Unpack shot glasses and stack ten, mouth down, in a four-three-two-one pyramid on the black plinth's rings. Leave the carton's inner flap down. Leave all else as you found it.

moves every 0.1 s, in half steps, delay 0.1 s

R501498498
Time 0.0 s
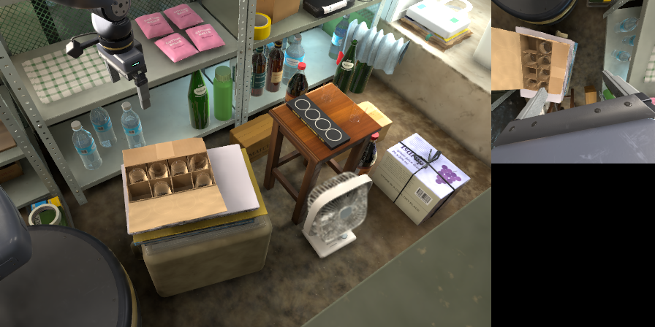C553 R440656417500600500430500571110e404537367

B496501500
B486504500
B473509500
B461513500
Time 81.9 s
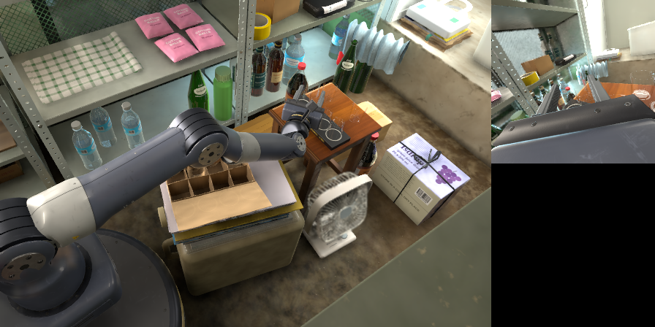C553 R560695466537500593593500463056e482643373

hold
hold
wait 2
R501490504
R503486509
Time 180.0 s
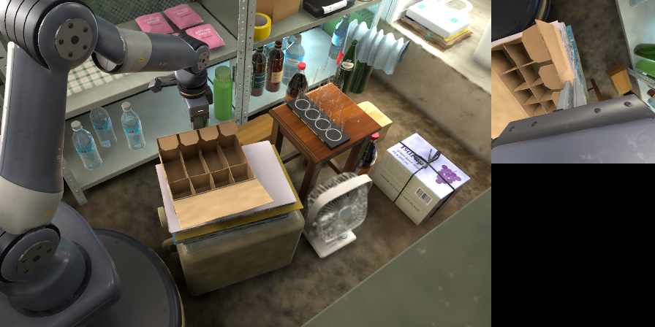C553 R476687418501600500466500594005e437576363

R511522468
R508526475
R506524481
R504516489
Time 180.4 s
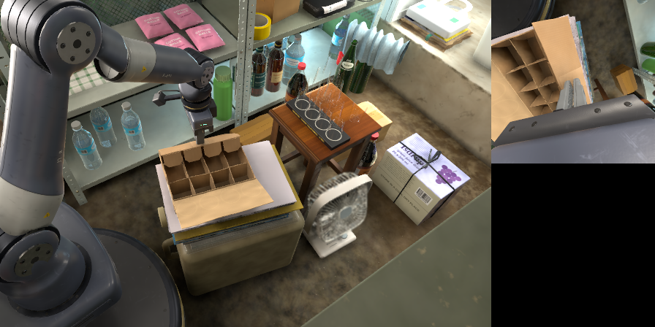C553 R479692412500600500466500594005e439576362

hold
hold
hold
R498500499
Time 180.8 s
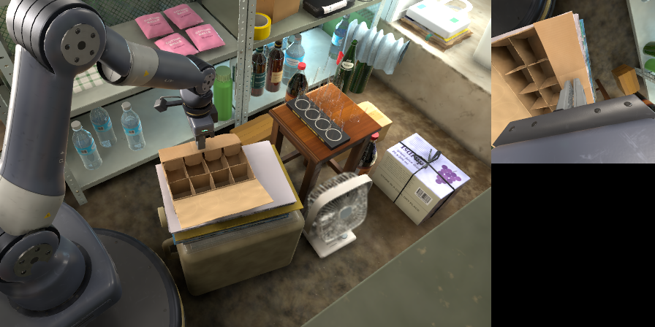C553 R479694410501600500466501594005e440577362

R499504497
R501506498501500503500
R501508498
R501506498
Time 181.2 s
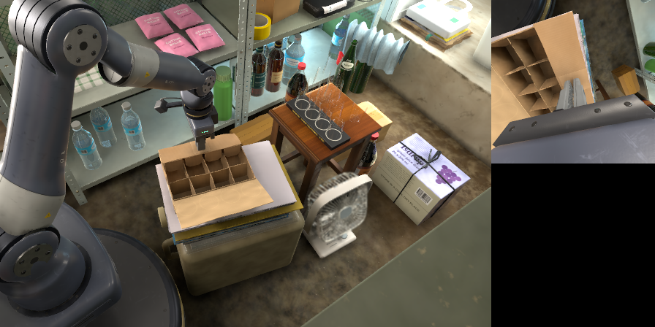C553 R479696410500600500466500594005e441577362

R499504497
R499504497
R501504498
R501504498
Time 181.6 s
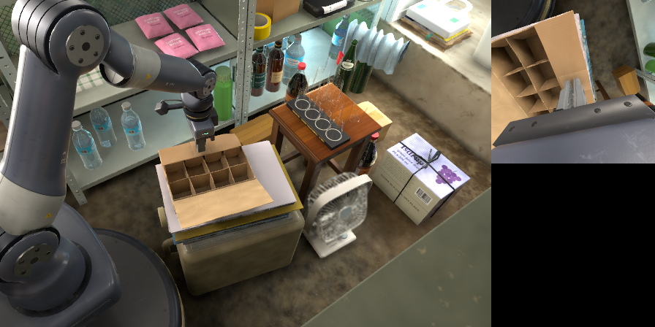C553 R479697410499600500466500594005e441578363

R500504500
R500504500
R500498500
hold
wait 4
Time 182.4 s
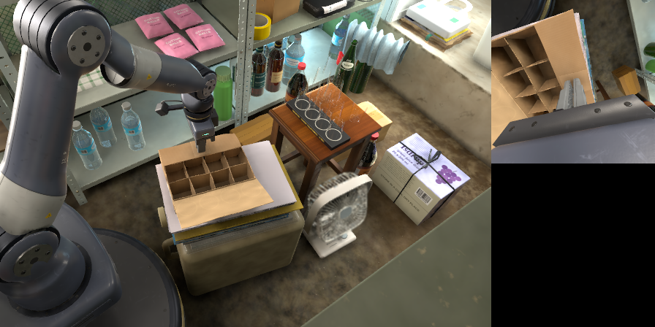C553 R479697410499600500466500594005e442578363

R497482495500500500540
R496464492500500500540
R491452489500500500540
R486450485500500500540
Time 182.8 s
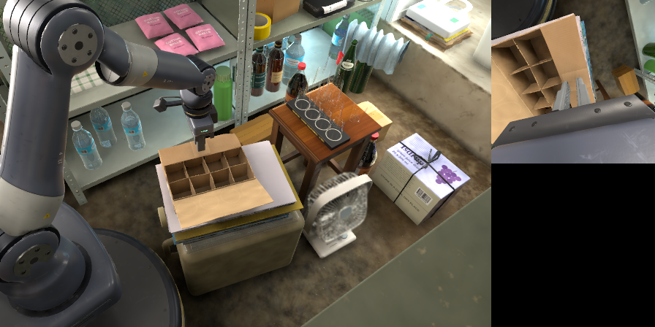C553 R479692409500600500466500594020e440576361

R484448480500500500536
R482450477
R480452477
R479452476
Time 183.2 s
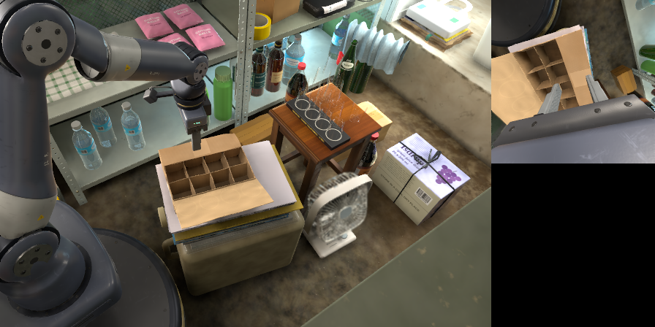C553 R475681405500600500466500594056e434570354

R479450474
R481452475
R484456480
R486464485
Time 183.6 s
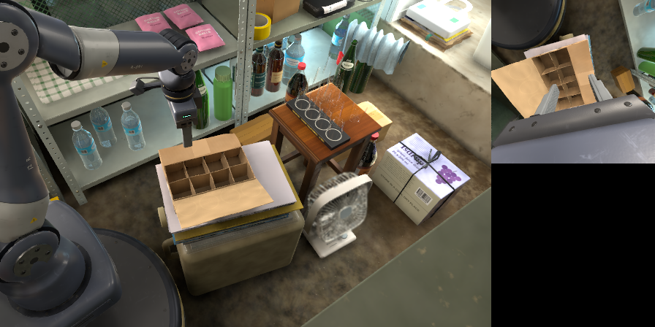C553 R471671400500600500466500594060e427566345

R492478491
R497492495
hold
hold
hold
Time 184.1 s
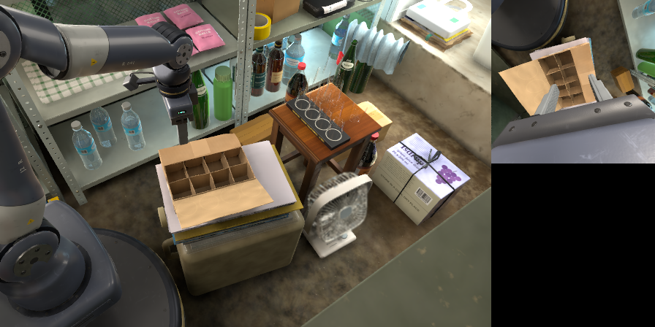C553 R469667398499600500466500594060e424564341

hold
B499500500
B493502500
B482505500
B468509500
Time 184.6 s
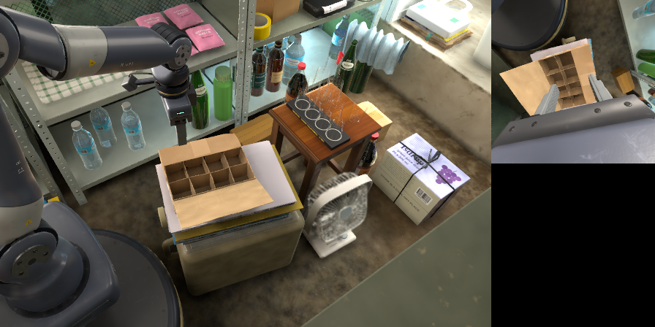C553 R466667397499600500466500594060e421564340

B457512500
B450515500
B443516501
B441517501
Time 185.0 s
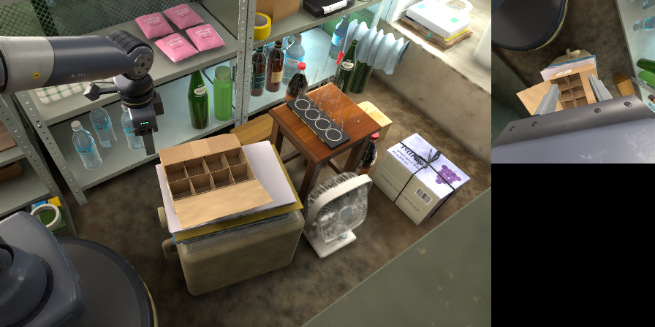C553 R446667388499600500466500594060e400564331

B442516500
B447515500
B454513500
B464510500
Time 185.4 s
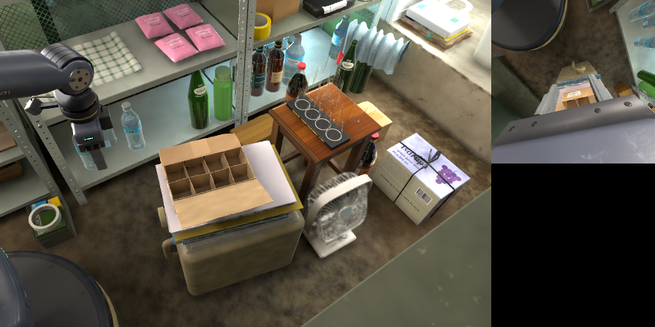C553 R426667378500600500466500594060e383564322

B476507500
B489504500
hold
hold
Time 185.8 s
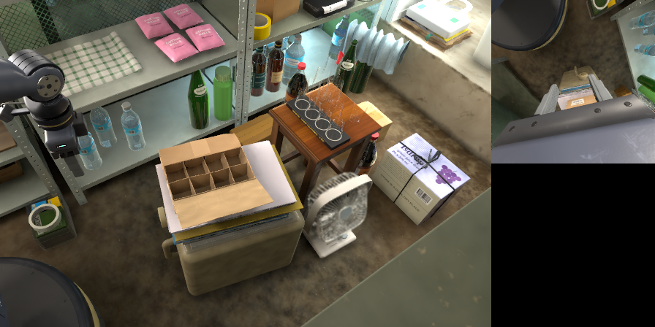C553 R417667375500600500466500594060e372564317

hold
hold
R492500497500498500530
R482504496
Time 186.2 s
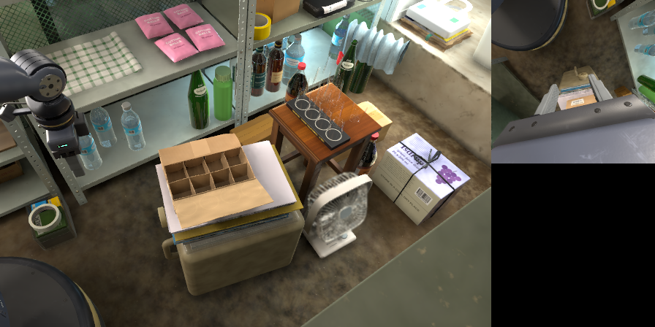C553 R418667375499600500466500594061e372564318

R460532489500496506500
R440566484497494514500
R433588499504492514500
R435602518515492511500
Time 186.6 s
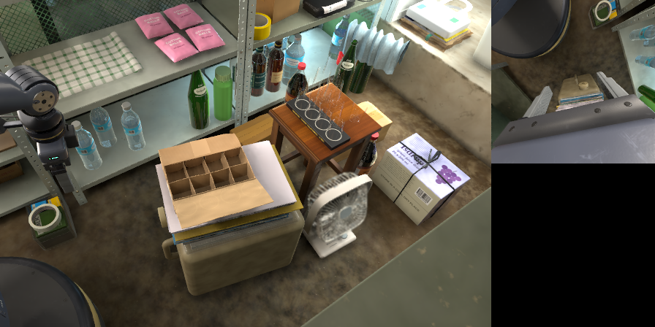C553 R408677373493600499462498593090e372564319

R452608537525496502500
R471614549532500494500
R501614553534506480500
R531610553533512465500
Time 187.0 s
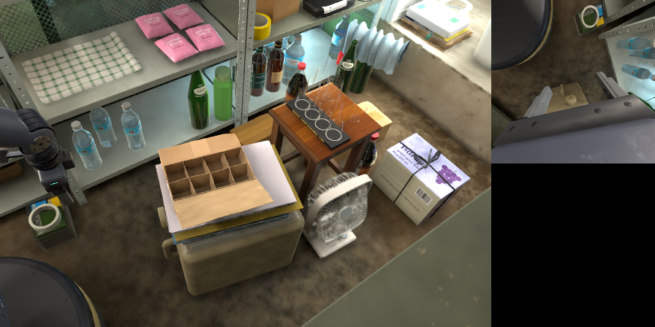C553 R399701381495598517460482590090e377569331

R554602546530514453500
R570596538530516447500
R581584529527514437500
R587574516522512429500
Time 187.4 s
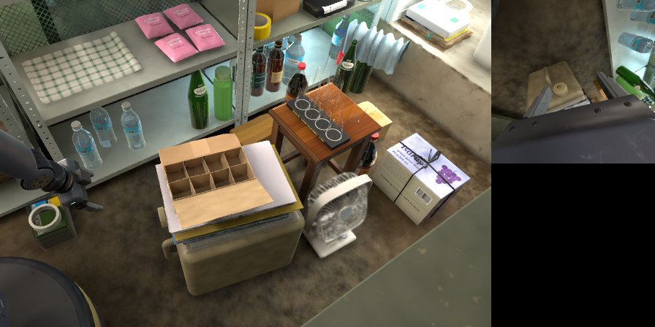C553 R411723390531588537462476589090e385585352

R586572495509512423500
R580574476499514422500
R564580473495512439500
R549584479497512459500
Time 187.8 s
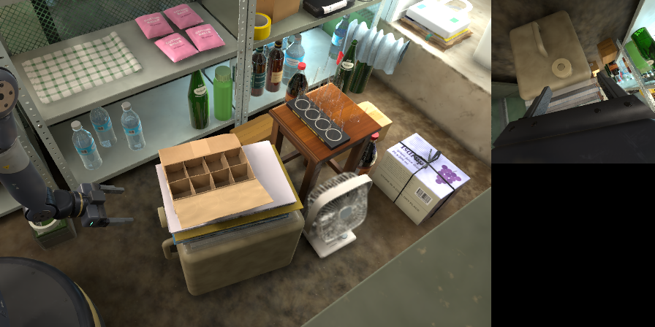C553 R430742387576555534461496592090e390626378

R540562492499508478500
R535536503501506492500
R522512505
hold
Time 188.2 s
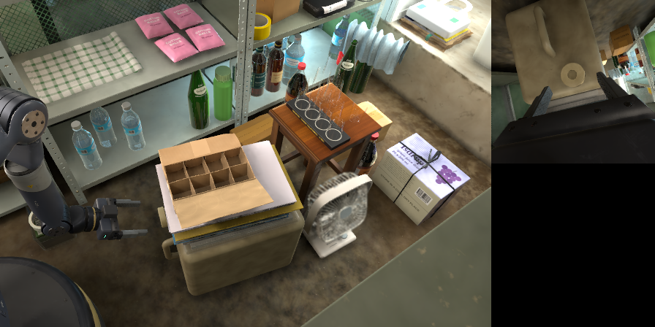C553 R436751386583547530466500594090e393639380

R502500501
hold
hold
R500498500
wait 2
R511504504
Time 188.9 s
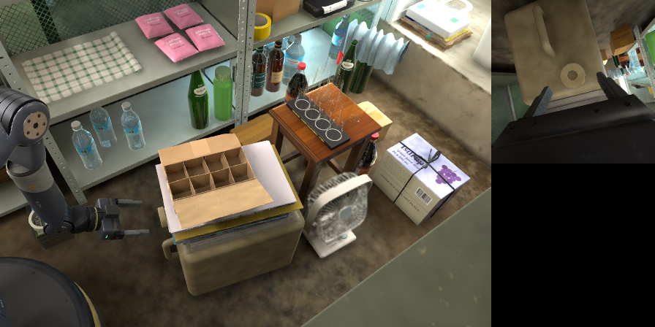C553 R437752387583547530466500594090e393639380

R523510508
R533516509
R539518511
R540518511
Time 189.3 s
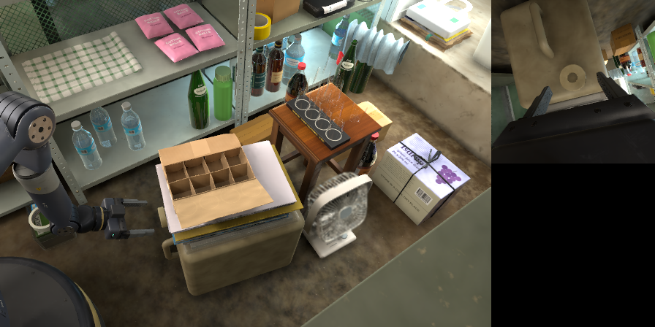C553 R441754388583547530466500594090e397641379

R536516512501498498500
R533514509
R527512509
R517506506
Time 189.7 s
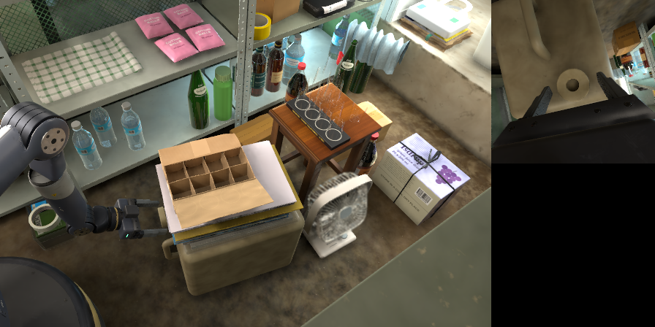C553 R450758391583546531465500594090e404646376

hold
hold
R499498497500500500460
R501500498500500500460
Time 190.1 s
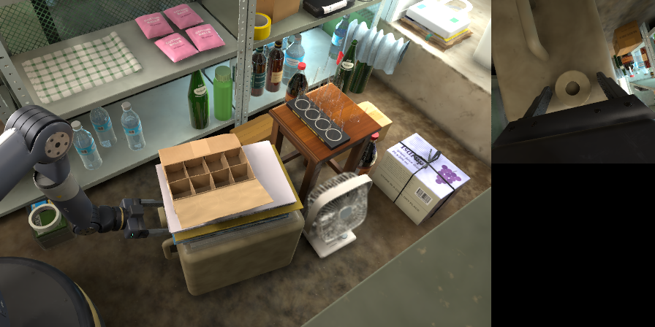C553 R451759391583547531465500594090e404646375

R500500500500500500460
R500498500500500500468
hold
hold
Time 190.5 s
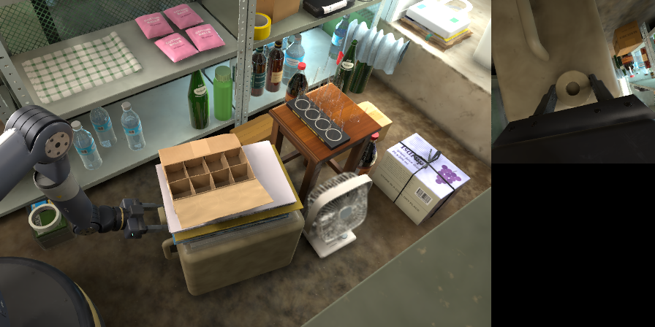C553 R451759391583547531465500594062e404646375

hold
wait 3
B497503499
B490512495
B480525490
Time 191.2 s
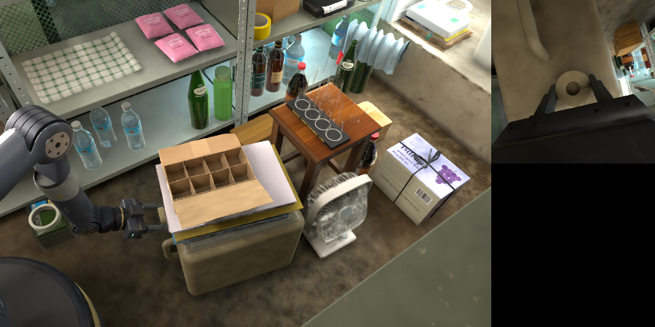C553 R451759391583547531465500594061e403646375

B472536487
B467541485
B467540485
R489498496 B472534487
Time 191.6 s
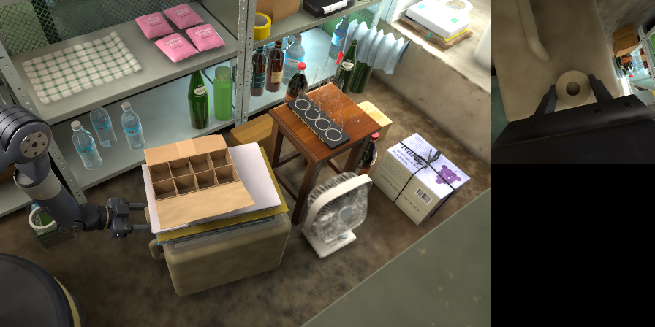C553 R439759391584546528468500595061e390646376

B479526490
B490514494
hold
hold
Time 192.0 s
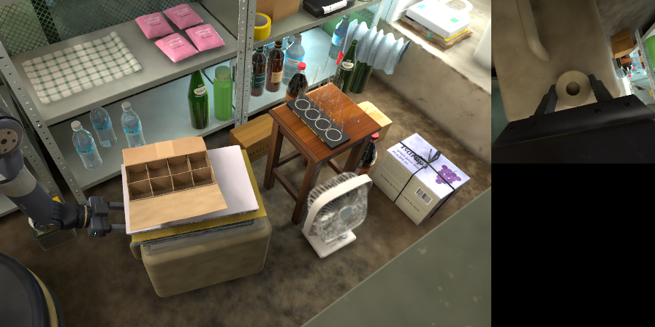C553 R427759391585546525471500596061e378646377

hold
hold
R500498500500500500514
hold
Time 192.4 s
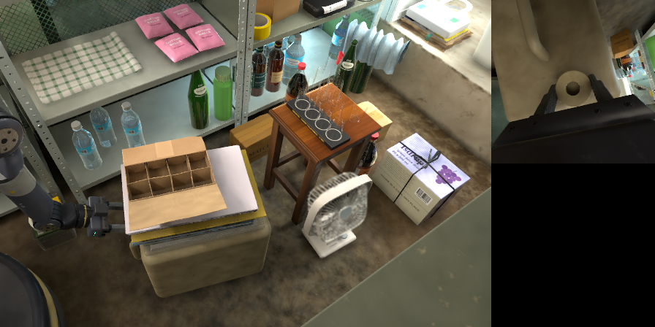C553 R427759391585547525471500596064e378646378

hold
hold
hold
hold
R483488494
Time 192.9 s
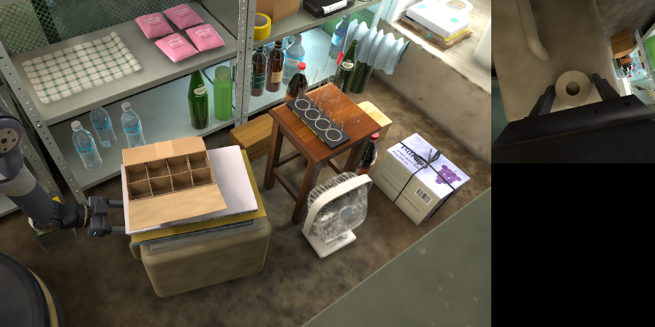C553 R427759391585547525471501596075e378646378

R462474487
R445454482
R436436478
R437422481
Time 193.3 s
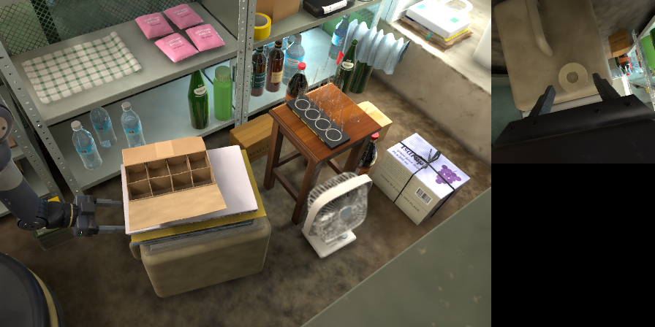C553 R416750387585547526471500596075e372637381

R446416484
R466428489
R484446492
R495470496
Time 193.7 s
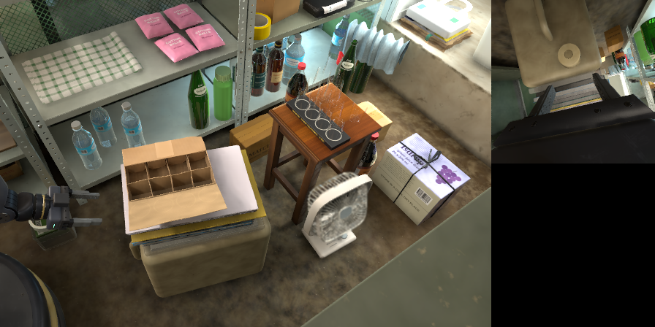C553 R408736385585547526471500596075e365625382

hold
hold
hold
hold
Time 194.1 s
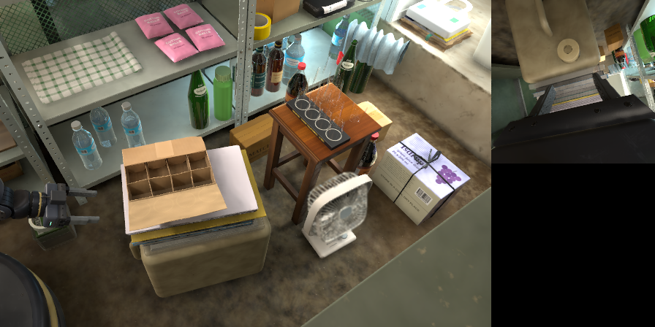C553 R408733385585547525471501596075e363622381

hold
R500500500
hold
hold
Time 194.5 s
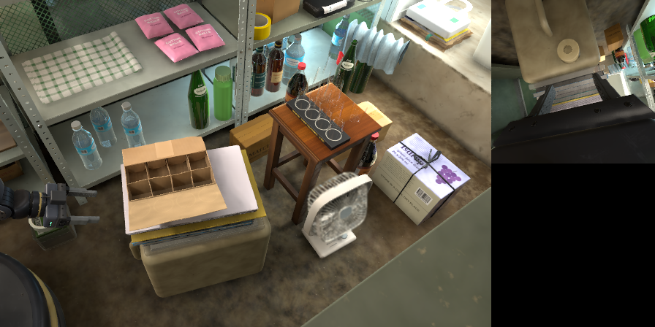C553 R408734385585546525471501596075e363622381

R500498500
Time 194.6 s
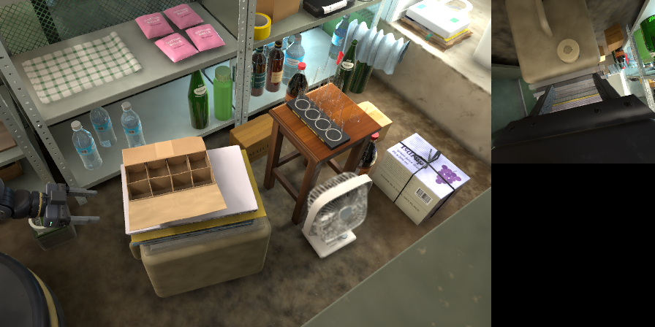C553 R408734385585546525471501596075e363622381

hold
hold
hold
hold
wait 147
done
